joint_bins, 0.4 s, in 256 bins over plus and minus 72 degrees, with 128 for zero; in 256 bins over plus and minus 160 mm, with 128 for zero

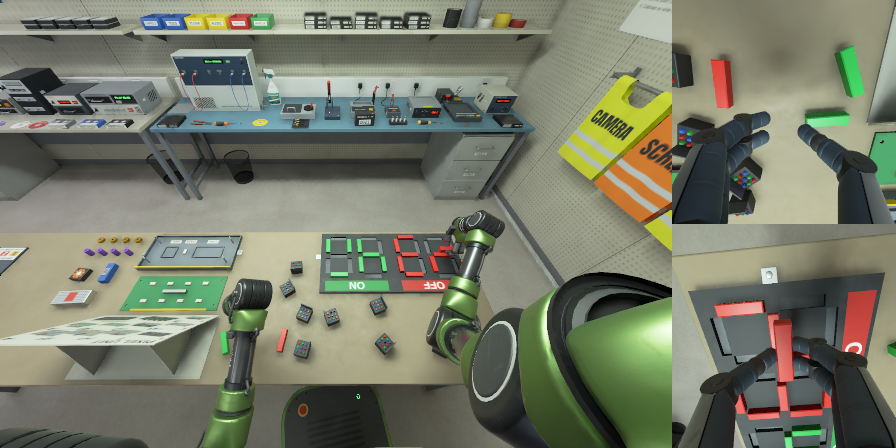R joints 41 20 89 20 -74 150, 524 -562 874, -1 0 -100, -98 18 1, 13, tips 0 -15 145, 12 16 146, -12 15 147. L joints -15 -11 124 -41 -105 -108, 391 209 867, -1 0 -100, 32 95 -1, 30, tips 0 24 146, 12 -23 147, -12 -23 147. Torso joints 624. Base. Camera 109 -16 1626, 64 -12 -76, -19 -98 0

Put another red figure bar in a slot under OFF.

122 147 91 127 147 128 0 128 128 128 128 128 128 128 128 128 153 125 129 126 121 140 61 128 128 128 128 128 128 128 128 128 128 128 128 128
